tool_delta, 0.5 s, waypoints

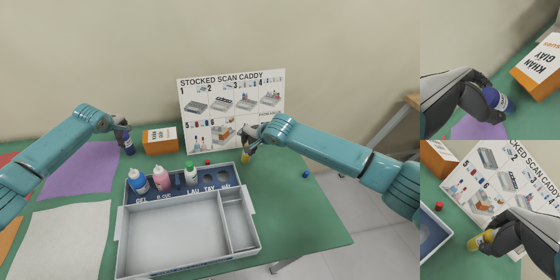R 140 555 448, 0 100 1, -26 -1 96, 26, tips 15 25 125, 21 67 125, 4 65 126. L -332 557 501, -1 100 0, 17 0 -98, 66, tips 15 -6 124, 21 -88 125, 4 -88 125. Base. Head 0 49. Camera 646, 0 75 66, 100 0 0

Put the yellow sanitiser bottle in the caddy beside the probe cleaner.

R508498432500500500485t500514497i499492498m500493498 L500500500500500500501t500500500i500501500m500500500 E499500
